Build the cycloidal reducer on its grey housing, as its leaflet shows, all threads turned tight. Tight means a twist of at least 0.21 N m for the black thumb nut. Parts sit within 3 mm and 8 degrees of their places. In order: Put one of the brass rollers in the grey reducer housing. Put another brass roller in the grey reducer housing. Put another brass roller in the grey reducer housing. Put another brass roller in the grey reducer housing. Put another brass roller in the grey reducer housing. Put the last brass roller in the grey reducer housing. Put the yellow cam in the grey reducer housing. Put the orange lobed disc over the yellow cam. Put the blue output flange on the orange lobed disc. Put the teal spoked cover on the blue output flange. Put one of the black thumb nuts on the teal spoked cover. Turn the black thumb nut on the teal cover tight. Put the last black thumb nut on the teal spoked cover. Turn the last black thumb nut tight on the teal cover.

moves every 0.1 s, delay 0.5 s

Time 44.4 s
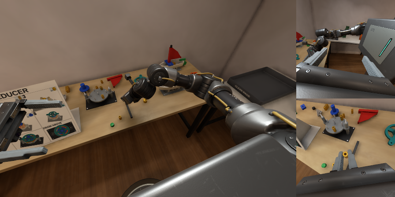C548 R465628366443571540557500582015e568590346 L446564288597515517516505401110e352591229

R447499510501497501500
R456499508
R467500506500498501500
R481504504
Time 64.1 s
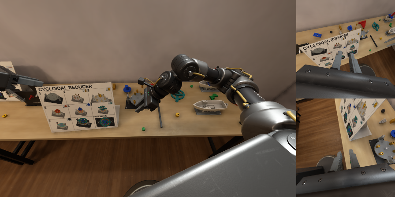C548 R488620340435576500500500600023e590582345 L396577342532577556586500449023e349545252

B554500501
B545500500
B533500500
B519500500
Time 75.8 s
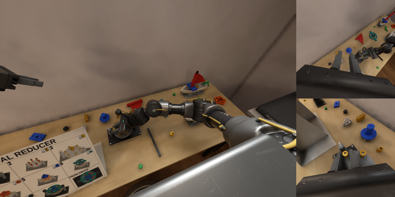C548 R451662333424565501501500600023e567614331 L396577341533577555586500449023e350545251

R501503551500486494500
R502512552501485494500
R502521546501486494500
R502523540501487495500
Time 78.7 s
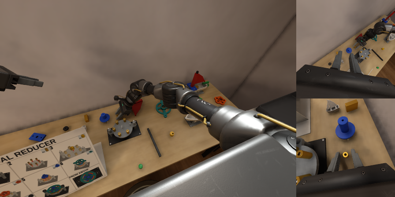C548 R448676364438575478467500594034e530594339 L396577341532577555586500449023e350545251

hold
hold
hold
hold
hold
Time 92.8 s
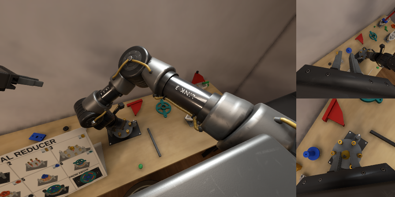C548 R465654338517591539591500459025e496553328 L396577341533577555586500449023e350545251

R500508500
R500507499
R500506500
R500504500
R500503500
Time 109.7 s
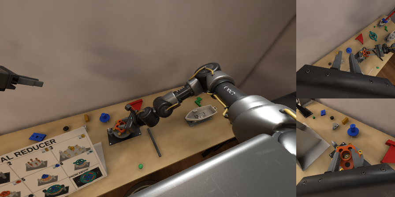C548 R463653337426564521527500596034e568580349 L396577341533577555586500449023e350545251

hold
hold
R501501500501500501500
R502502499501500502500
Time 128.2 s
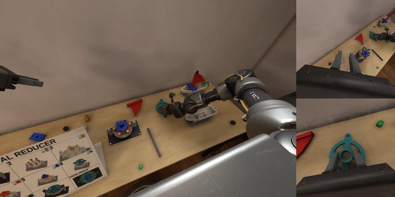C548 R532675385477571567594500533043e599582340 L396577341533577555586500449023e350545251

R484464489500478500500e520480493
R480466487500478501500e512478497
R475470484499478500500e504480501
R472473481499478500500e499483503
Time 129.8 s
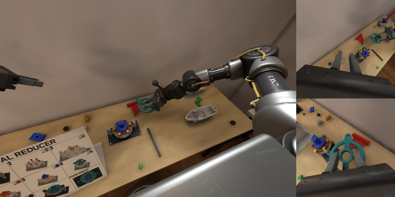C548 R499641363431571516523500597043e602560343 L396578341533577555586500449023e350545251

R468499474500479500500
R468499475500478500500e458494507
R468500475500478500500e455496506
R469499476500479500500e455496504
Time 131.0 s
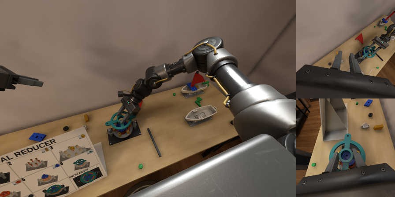C548 R463640336441571461445500584043e560557353 L396577341533577555586500449023e351545251

hold
hold
hold
R501502500
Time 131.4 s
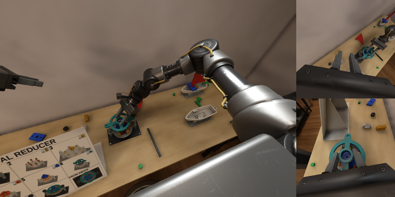C549 R462643335441571460444500583043e556558353 L396577341532577555586500449023e350545251

R501504500500501501500
R501505500
R501504500
hold
R500502500
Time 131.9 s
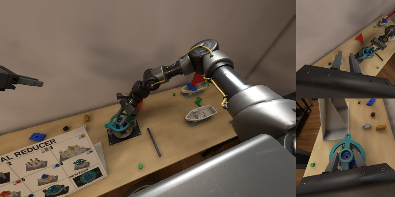C548 R462643336441571460444500583043e557559353 L396577341533577555586500449023e350545251

R500502500
R500503500
hold
hold
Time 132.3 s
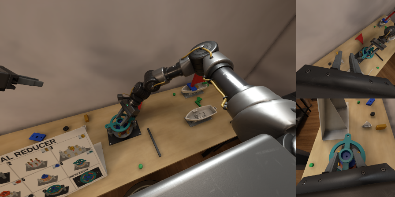C548 R462645336440570461445500583043e557560353 L396577341533577555586500449023e350545251

hold
R500503500
R501506500
R501509500
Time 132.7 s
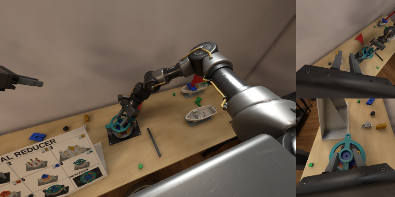C548 R462646336440570461445500583043e557561353 L396577341533577555586500449023e350545251

R500509500
R500507500
R500505500
R500504500
R500504500
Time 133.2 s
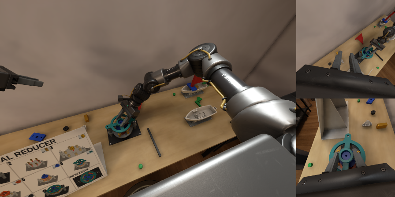C548 R463647336441570461445500583043e557562353 L396577341533577555586500449023e351545251

hold
hold
hold
R500502499
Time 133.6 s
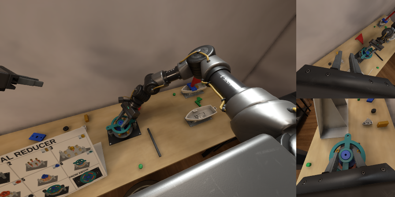C548 R463650336441570461445500583043e556564353 L396577341533577555586500449023e350545251

R500505499
R500508500
R501507500
R501506500
hold
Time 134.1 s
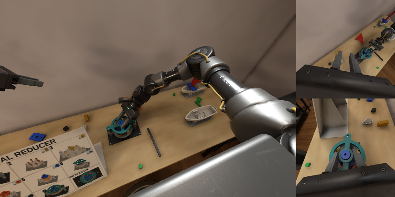C548 R463651336440570461445500583043e556565352 L396577341533577555586500449023e350545251

R500502500
R500502500501500500500
hold
hold
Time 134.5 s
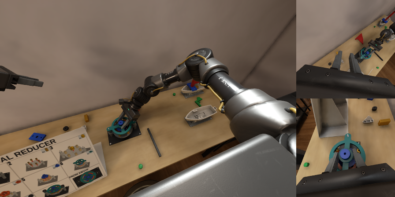C548 R463654336440570461445500583043e555566352 L396577341533577555586500449023e350545251

R500502500500500500510
R500502500500500500508
hold
hold
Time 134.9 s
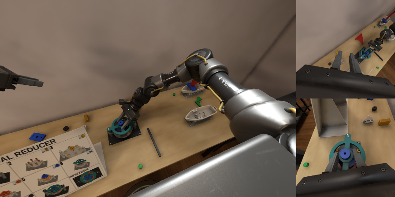C548 R462654336440570461445499583043e555567352 L396577341532577555586500449023e350545251

hold
hold
R501493501500500499497
R502484501
R507470502501504498500
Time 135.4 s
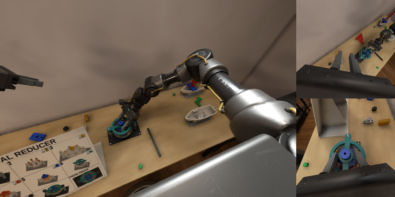C548 R462654336440570461445499583051e555567352 L396577341533577555586500449023e350545251

R516465502502508496500
R533469504502511495500
R549481505502513494500e548475499
R560491507502514494500e556481495
R562496507502515494500e557485491
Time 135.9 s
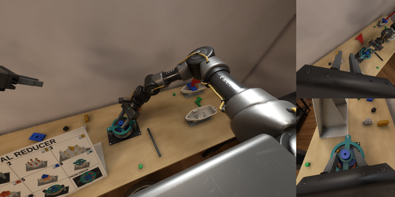C549 R463650336441570461445500584048e556565352 L396577341533577555586500449023e351545251

R562498507501515494500e558488488
R562500507501515495500e559495483
R561498508501514495500e562502478
R563502507500515495500e560505474
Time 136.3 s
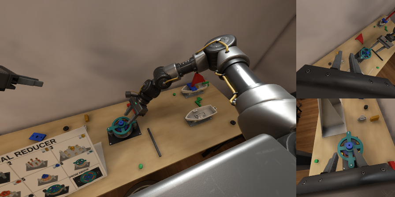C548 R477640337440575472459501591048e569555353 L396577341533577555586500449023e351545251

R563501507500515495500
R562500507499515495500
R562502506499514495500e554506463
R561500506499514495500e552505460
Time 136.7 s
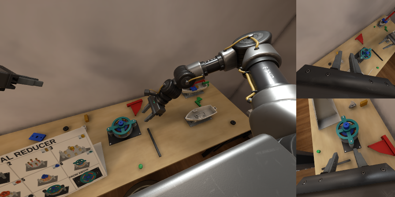C548 R500639340442580486478501597048e592550348 L396577341533577555586500449023e351545251

R562501506498514495500
R563500506497515495500
R563501506497515494500
R563501506497515494500
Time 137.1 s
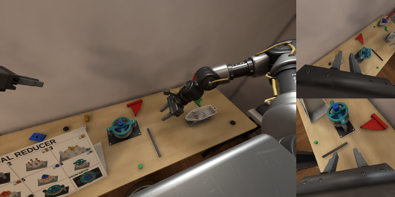C548 R524640342445584497498503600048e614551336 L396578341533577555586500449023e350545251

R563501506496514494500
R563501506496514494500
R563502506495514493500
R563503506495515492500
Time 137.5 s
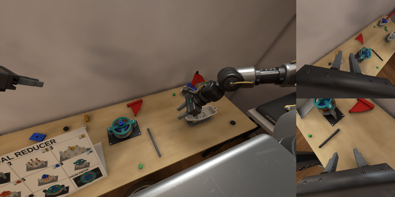C548 R548640344450587504517505598048e632553320 L396578341533577555586500449023e350545251

R563505506494515492500
R563507506495515492500
R563511505494515491500e505505485
R562515505494515491500e502505491
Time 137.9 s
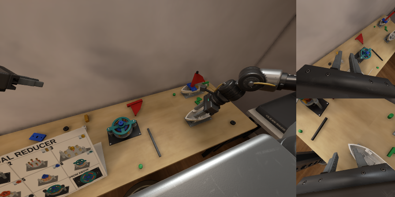C548 R573640346458591509536508593048e644555303 L396578341533577555586500449023e350545251

R561519505494515490500e501504497
R561522505494515490500
R560526504494515489500
R557528505495515489500
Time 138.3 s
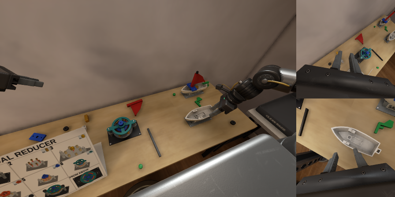C548 R597642347469595509555510583048e649556292 L396578341533577555586500449023e350545251

R553530504496514489500
R548530504496513489500
R539526504497511491500
R529522504498508493500
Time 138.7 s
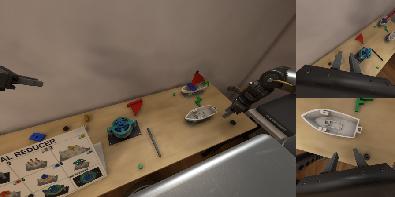C548 R620649348482598506571509570048e649557290 L396577341533577555586500449023e350545251

R516517502
R506513501
R501508500
R500505500
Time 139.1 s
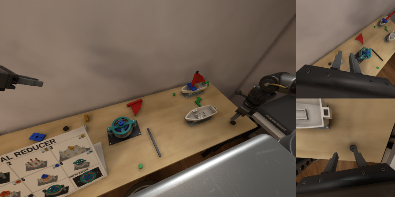C548 R640660349496600501583503555048e647557296 L396577341532577555586500449023e350545251

hold
hold
hold
R500504500
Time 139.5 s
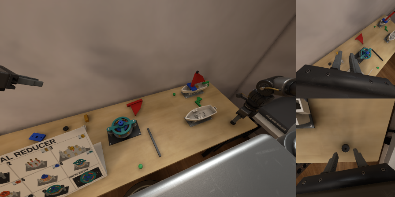C548 R646667349500600500586500551048e645558301 L396577341532577555586500449023e350545251

R500510500
R500516500
R500518500
R500517500
R500515500
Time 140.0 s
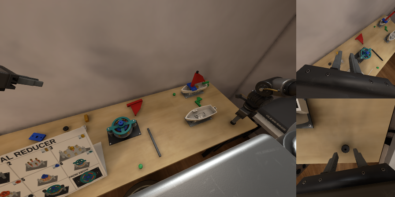C548 R646668349500600500586500551048e644558302 L396577341532577555586500449023e350545251

R499511500
R500508500
hold
R500501500
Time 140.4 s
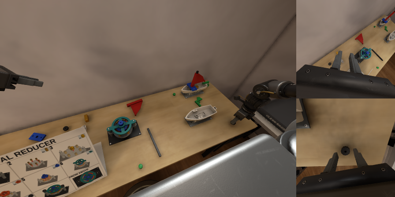C548 R646673349500600500586500551048e643560305 L396577341533577555586500449023e350545251

hold
hold
R500500500500500500460
R500500500500500500460
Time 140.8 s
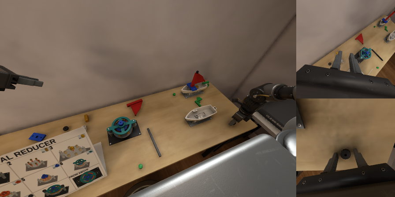C548 R646678349500600500586500551048e641562307 L396577341532577555586500449023e350545251

R500500500500500500460
R500500500500500500460
hold
hold
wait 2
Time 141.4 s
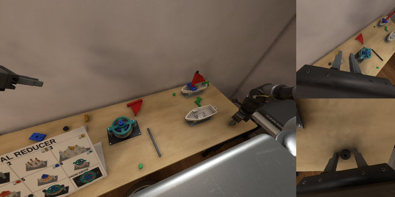C548 R646678349500600500586500551041e641562307 L396577341533577555586500449023e350545251

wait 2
R495493499
R489485499500499500500
R480474499500493500500
R473468498500487500500
R465464497500482500500
R459463497500480500500
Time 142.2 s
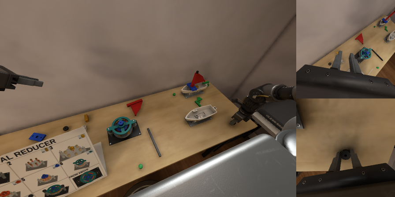C548 R646678349500600500586500551028e641562307 L396577341533577555586500449023e350545251

R454465498499479500500
R451468498499479500500
R447473497499478500500
R446478497499479500500
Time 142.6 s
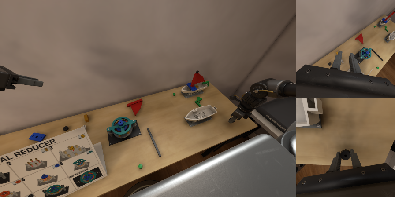C548 R638668349500600501580499560028e644559303 L396577341533577555586500449023e350545251

R444483496499479500500
R443487497500479500500
R441492496500478500500
R441495497499478500500
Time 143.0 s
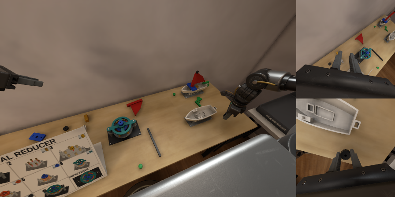C548 R620655348500600501560499580028e645556301 L396577341532577555586500449023e350545251

R441498497499479500500
R442499497499479501500
R441500496500479501500
R442500496500479501500
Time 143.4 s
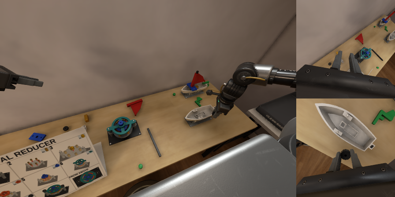C548 R599649347501600501535499594028e640555309 L396577341532577555586500449023e350545251

R441500496500479500500
R442500497500479500500e448499535
R441500497500478500500
R441500496500478500500e441493530
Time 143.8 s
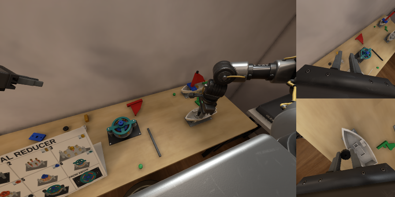C549 R576648347501600500508500600028e629555324 L396577341532577555586500449023e350545251

R440500496500479501500e439490526
R442499497500479500500
R442499496500479500500
R442500496500479500500
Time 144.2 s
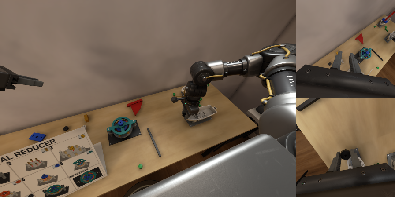C548 R554648346501600500479500598028e611555338 L396577341532577555586500449023e350545251

R442500496500479501500
R442500497500479501500
R442500496500478500500
R441499496500479500500
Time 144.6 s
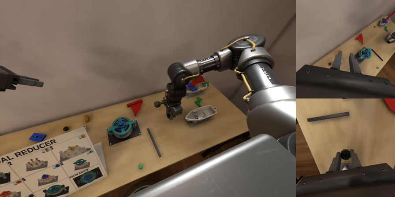C548 R531649345501600500452500588028e588553349 L396578341532577555586500449023e350545251

R443499496500480500500e443497494
R447499497500481501500e449495492
R456500498500484501500e459497491
R467500498500489500500
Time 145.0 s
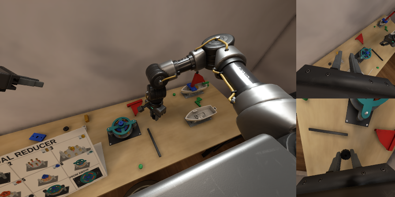C548 R509649344500600500430500571028e566554353 L396578341532577555586500449023e350545251

R482505499500494500500
R493505500
R500508500
R501505500
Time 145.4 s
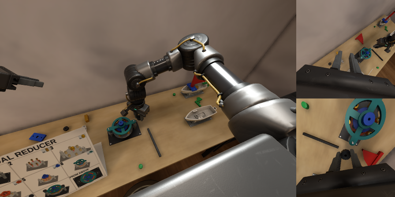C548 R488649343500600500413501550028e544553352 L396578341533577555586500449023e351546251

hold
R500501500
hold
hold
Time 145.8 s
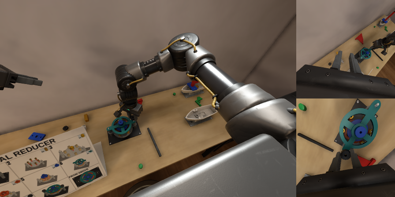C548 R481649343501600500410501543028e535552350 L396576341533577555586500449023e351544251

hold
R500502500
R500504499499500501500
R500505499
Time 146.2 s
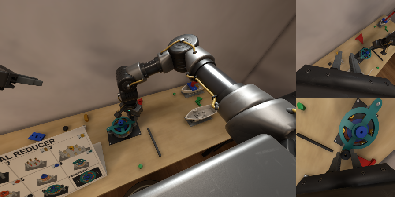C548 R481650343500600500410500543028e535553350 L396576341533577555586500449023e351544251

R501504500499500501500
R500504500
R500504500
R500504500
R500503500
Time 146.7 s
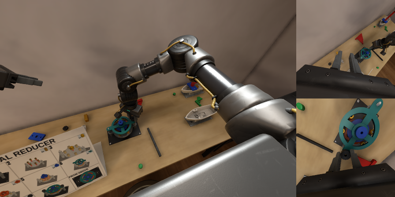C548 R481651343500600499410500543028e535554350 L396576341533577555586500449023e351544251

hold
hold
R499502500500523500500
R499502500500546499500
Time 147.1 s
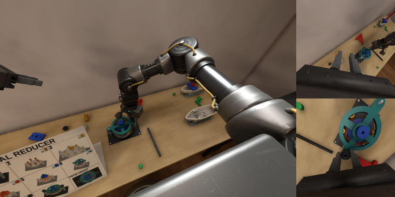C548 R481653343499600498410500543028e535555350 L396576341532577555586500449023e350544251

R499502500500561499500
R499502500499563499500e501508500
R499502500499564499500e500504500
R499502501499563499500e499499499
R499501501500563499500e499500500
